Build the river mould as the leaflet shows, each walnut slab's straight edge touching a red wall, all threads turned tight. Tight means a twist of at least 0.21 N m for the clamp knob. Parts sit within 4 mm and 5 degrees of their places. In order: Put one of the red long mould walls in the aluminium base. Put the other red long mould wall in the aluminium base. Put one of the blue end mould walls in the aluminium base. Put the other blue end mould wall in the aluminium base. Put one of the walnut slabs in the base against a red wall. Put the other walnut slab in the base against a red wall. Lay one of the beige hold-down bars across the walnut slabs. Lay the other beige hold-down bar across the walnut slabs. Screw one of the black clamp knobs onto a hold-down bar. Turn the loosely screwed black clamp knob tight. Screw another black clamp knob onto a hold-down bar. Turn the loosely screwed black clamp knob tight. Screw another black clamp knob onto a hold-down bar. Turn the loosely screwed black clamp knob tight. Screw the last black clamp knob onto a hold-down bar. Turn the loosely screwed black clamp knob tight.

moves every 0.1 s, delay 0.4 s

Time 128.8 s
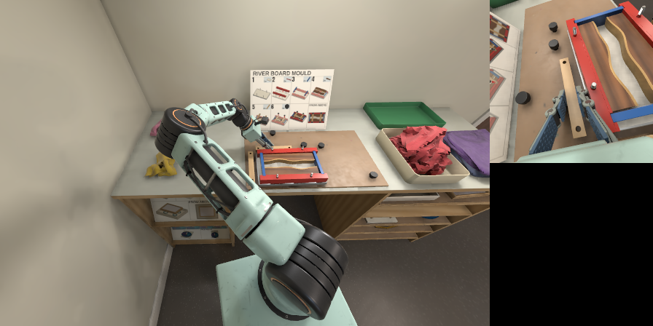C550 R531658407563578503505500400023e465567329

R504455497500496500500e501471487
R508457494500491500500e500466480
R515466488500483500500e500460472
R521479483500475499500
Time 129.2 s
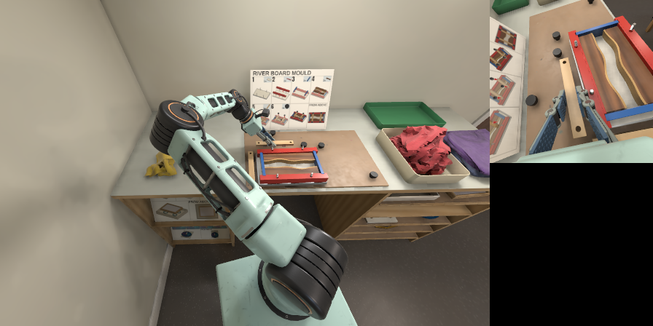C550 R531646407562578503505500400023e465562326

R524491480500472499500
R524498480500471499500
R523501480500471499500
R524501479500471500500
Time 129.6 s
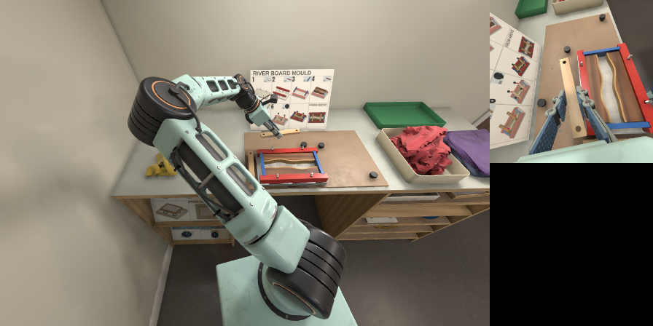C550 R536630403560579516525500403023e466546317

R524501479500471500500
R524500480500471500500
R520500482500475501500
R516499486500479501500
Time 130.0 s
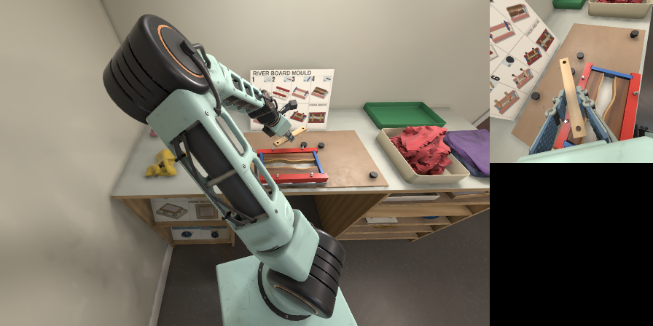C550 R547629394548578541564500423023e476524306

R515499487500481500500e553486488
R515499486500481500500e543491489
R515500485500480501500e536495491
R516502485500480501500
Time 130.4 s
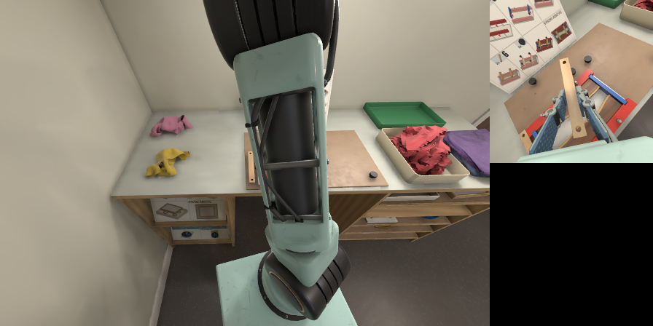C550 R556629386528578556589501455023e507506301

R515513484499480500500
R513523485499482500500
R508526491499489500500
R504522496
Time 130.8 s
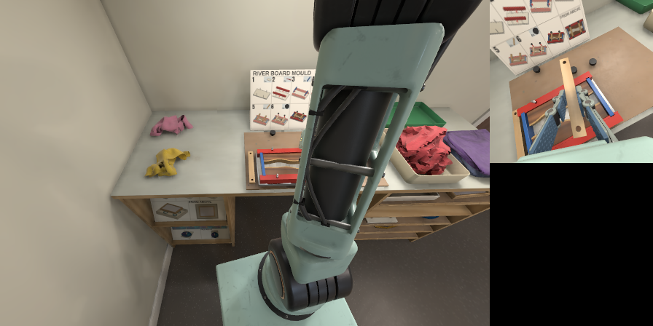C550 R562629381512577563598501480023e526502296

R501512499
hold
hold
hold
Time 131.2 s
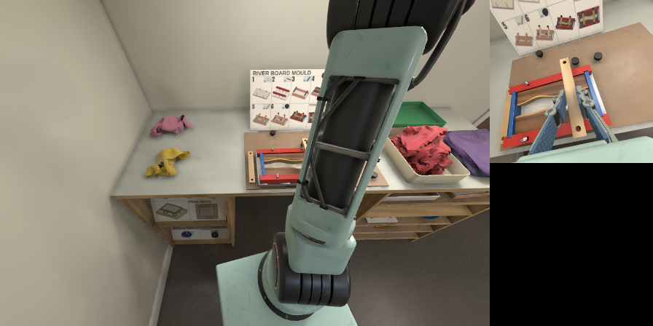C550 R568638375496578563600501505023e534506306

R499504500500500499500
R499507500500499499500
R499508500
R500506500
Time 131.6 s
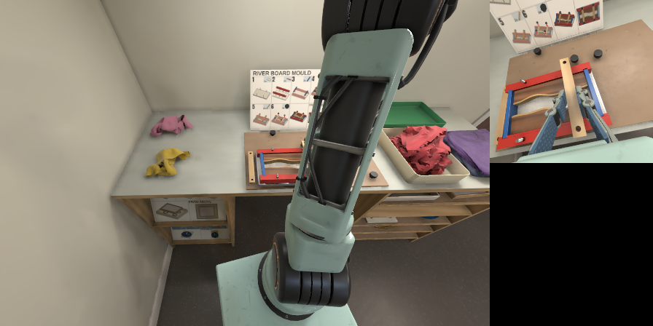C550 R568639375496578563600501505023e535508309

R500506499
R500506500
hold
hold
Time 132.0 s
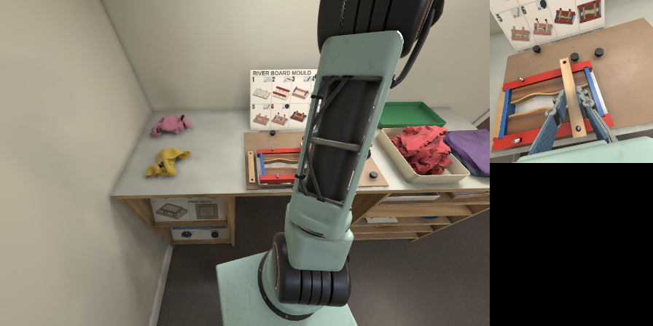C550 R567642375496578563600500505023e534509312

hold
R500504500
R500508500
R500509500
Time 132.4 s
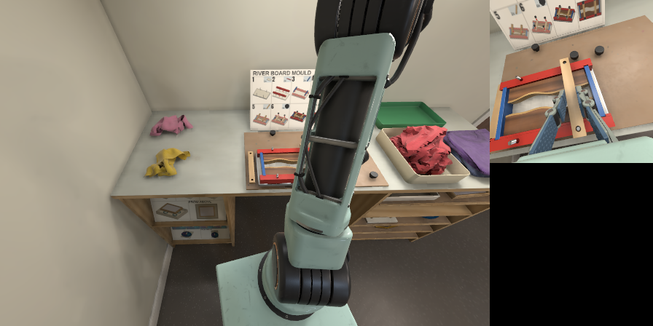C550 R568644375497578563600500505023e535511314

R500507500500500500512
hold
hold
hold
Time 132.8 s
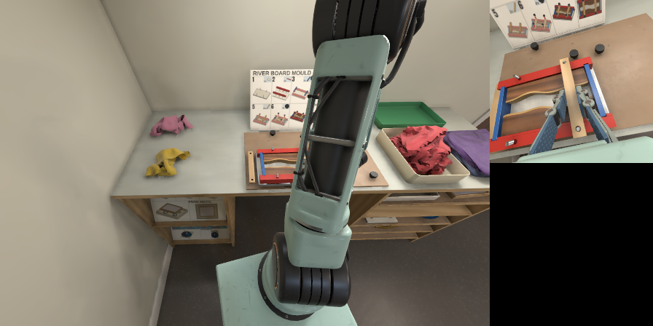C550 R568646375496578563600500505023e535512316

hold
hold
R500490500
R500479500
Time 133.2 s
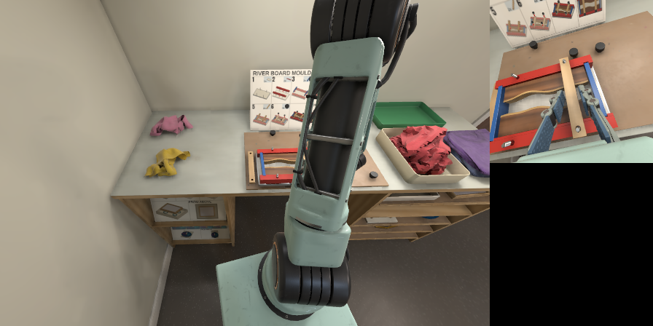C550 R568648375496578563600500505035e535514318

R497469501
R494464503500500500492
R484465506
R473470509499500500500
R461482512498500500500
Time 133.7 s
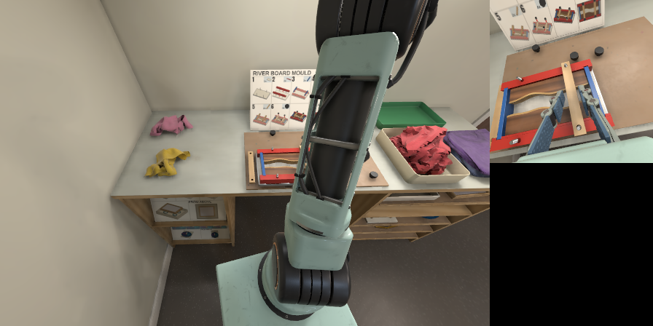C550 R567641375497578563600500505035e535510313

R455494513
R452501512498501500500
R451503510
R450503508499500500500
